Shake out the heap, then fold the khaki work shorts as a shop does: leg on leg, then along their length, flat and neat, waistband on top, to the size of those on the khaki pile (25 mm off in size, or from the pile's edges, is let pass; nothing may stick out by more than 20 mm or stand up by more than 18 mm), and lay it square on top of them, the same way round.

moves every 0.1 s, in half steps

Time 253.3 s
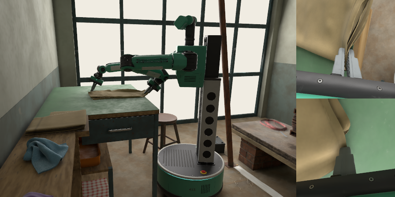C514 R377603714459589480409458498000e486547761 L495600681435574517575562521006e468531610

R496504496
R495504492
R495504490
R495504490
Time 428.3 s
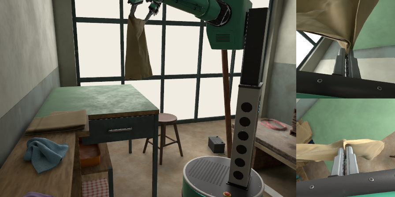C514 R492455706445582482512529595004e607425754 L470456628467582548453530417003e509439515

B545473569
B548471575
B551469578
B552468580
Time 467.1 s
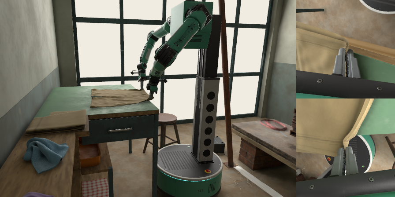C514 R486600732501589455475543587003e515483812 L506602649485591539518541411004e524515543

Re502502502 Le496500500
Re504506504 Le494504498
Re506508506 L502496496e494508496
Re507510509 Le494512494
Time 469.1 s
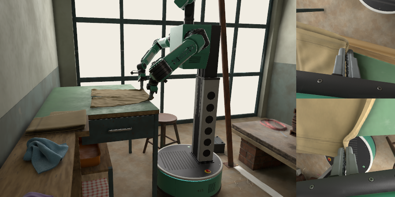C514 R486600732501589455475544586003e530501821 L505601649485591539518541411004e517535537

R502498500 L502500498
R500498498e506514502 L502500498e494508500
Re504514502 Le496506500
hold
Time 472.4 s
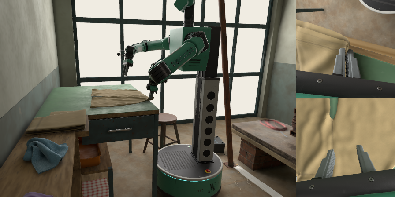C514 R449564699473593474458513590042e494507801 L505601649485591539518541411003e516537537

R459502421501496508500
R457500417501498508500
R460504413499498508500
R460506409499496508500
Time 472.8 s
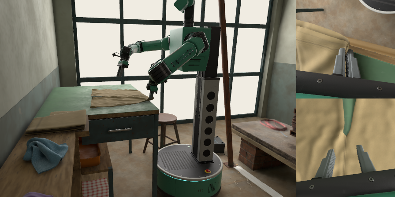C514 R440564681469592474456510589042e480509786 L505601649485591539518541411003e516537537

R460506407499496508500
R462506405501498510500e450508412
R464508407501498510500e454504407
R464510405499496508500
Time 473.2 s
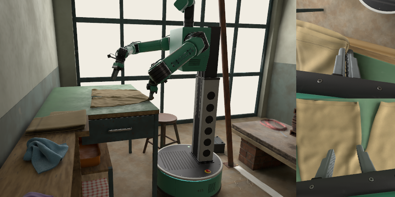C514 R432566661464590474454507588042e469511767 L505601649485591539518541411003e516537537

R466510408499496508500
R466510410499496510500
R468510412499498510500e478510410
R469512416499498508500e482508411
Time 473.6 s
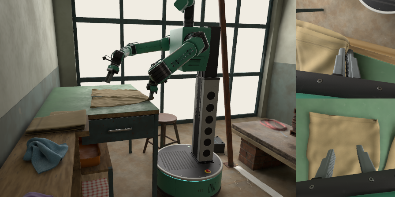C514 R425569644461588473451505587042e463514748 L505602649485591539518541411003e516537537

R473512420501496508500e487508417
R477514426501496508500e493514423
R478512432499498508500e497512430
R480514439499498508500e498510432
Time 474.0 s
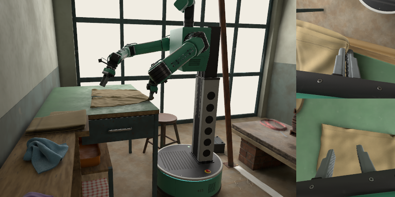C514 R418573625457586473449501586042e461515731 L505601649485591539518541411003e516537537

R484518443500498506500
R488522445
R488528445
R488534445
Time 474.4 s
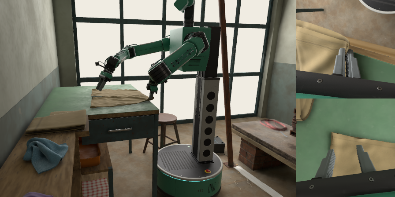C514 R415578613455585473449500586042e462519718 L506601649485591539518541411003e516537537

R489536447
R493536453
R493534459
R494530468500500502500
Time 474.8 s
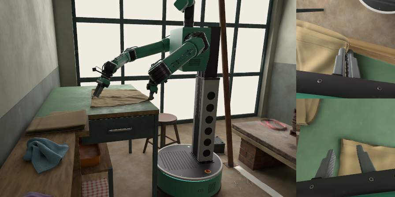C514 R412586602455585473449500586042e465524705 L505601649485591539518541411003e516537537

R497522478e510508465
R499512486
hold
R502498500
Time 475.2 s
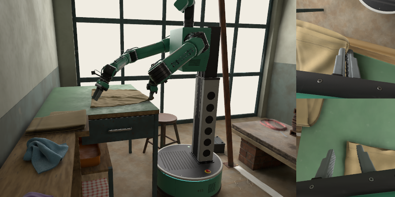C514 R412590598455585473449500586042e466525700 L505601649485591539518541411003e516537537

hold
R502498502
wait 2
R502498504
hold
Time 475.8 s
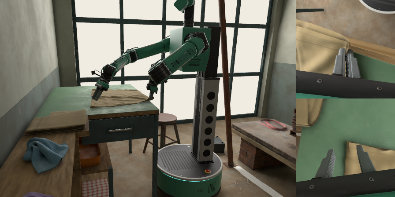C514 R412590598454585473449500586042e466525700 L506601649485591539518541411003e516537536

hold
R504498502
hold
hold
R500504502500504500500
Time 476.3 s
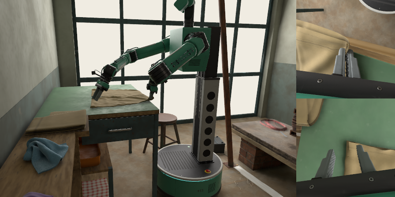C514 R412590598454585473449500586042e466525700 L506601649485591539518541411003e516537536

R498510502500508498500
R496520500500510498500
R496526498500510498500
R496528498500510498500
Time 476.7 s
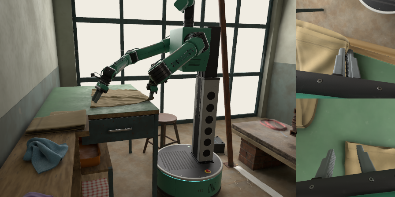C514 R411595598454586476454500589042e468527697 L506602649485591539518541411003e516537536

R496524502502510498500
R498520502
R500518502500502500500
R500516502
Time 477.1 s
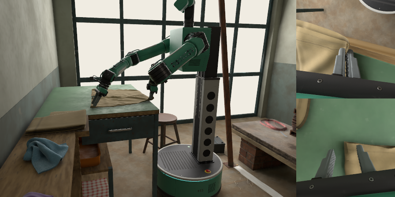C514 R410600598454586479459500591042e470530693 L506601649485591539518541411003e516537537

R500514502
R500510502
R502506500
hold
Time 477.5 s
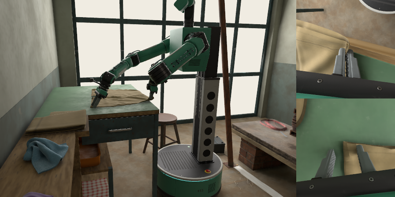C514 R410603598454586479459500591042e471532692 L506601649485591539518541411003e516537537

hold
hold
R502500504
R504502504
R504504502500502498500
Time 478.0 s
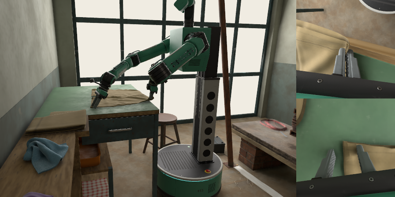C514 R410603598454586479459500591042e471532692 L506601649485591539518541411003e516537537

R504504502500502498492
R504504504
R501504508500500500488
R499504510
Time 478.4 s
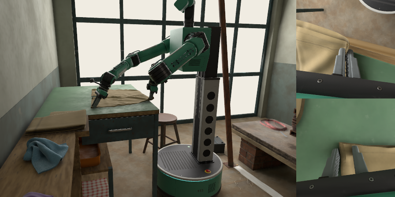C514 R410603598454587480459500591025e471532692 L506601649485591539518541411003e516537537

R499504508498500500490
R499504510
R499504510500500498494
R499504510
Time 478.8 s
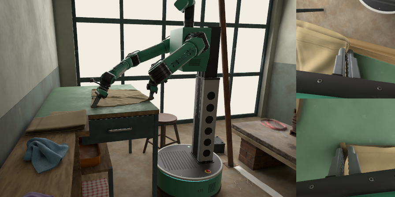C514 R409603600454587479459500591010e471532694 L506601649485591539518541411003e516537536

R499506510500500500495
R497504510500500500495
R497504510
hold
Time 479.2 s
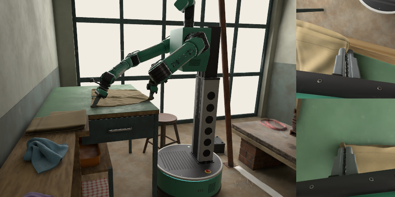C514 R409603600454586479459500591003e470532695 L506601649485591539518541411003e516537536

hold
R500506506
Re502496494
hold
hold
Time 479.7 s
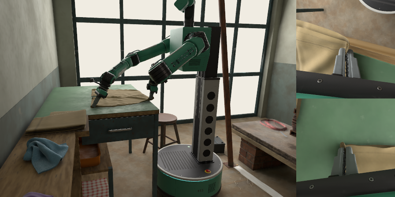C514 R409603600454586479459501591003e470531695 L506601649485591539518541411003e516537537

hold
hold
R499494508 L502494502498500500500
R499482510 L502486504496500500500
R497462512 L500476506
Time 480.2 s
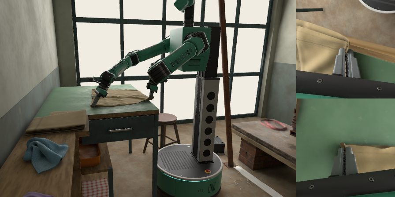C514 R408601602455587480459500591003e470531696 L505600649485591538518540410003e515536537

R499442514500502500500 L501468510496500498500
R497430520 L501462512
R497428520502502498500 L499458514496500498500
R495430522e485464521 L499460514
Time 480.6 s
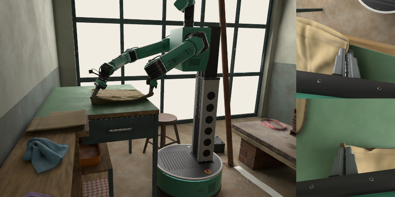C514 R408587605455587481460500592003e466524701 L505592651486592535518538409003e511533540

R494436524e484464523 L499462514496500498500
R492440530500502500500e486468529 L499464518494500498500
R492444534500504498500e488472527 L497464522492500495500
R491448542 L496466528492500493500
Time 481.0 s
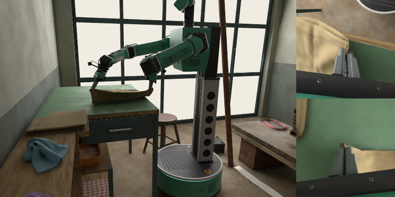C514 R406575611455588482462500592003e463517708 L504584655488594532519533408003e505529545

R491450548500504498500 L494466532490500493500
R488452555 L494466534490500493500
R488452559500504498500 L492468538492500495500
R488458561 L492472538492500495500
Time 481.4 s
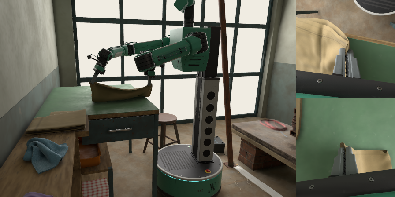C514 R403565623456588483464500593003e460512718 L502578662492596526521527406003e496524555

R488464559502504498500e495478544 L494476538492500493500
R486468561e497482546 L494478538494502496500
R486472561500504498500e499484548 L491482540496502498500
R486476565500504498500 L491484542498500498500
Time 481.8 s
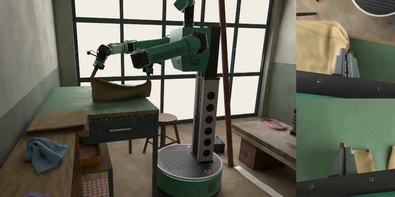C514 R400559636456589484466500594003e460508729 L500574670495598522521522405003e490521566

R486474567502506498500 L491484544500500498500
R485476571502506498500 L491484544500500498500
R485480571500504498500 L489486543500502498500
R483482573500504498500 L491488544498502498500
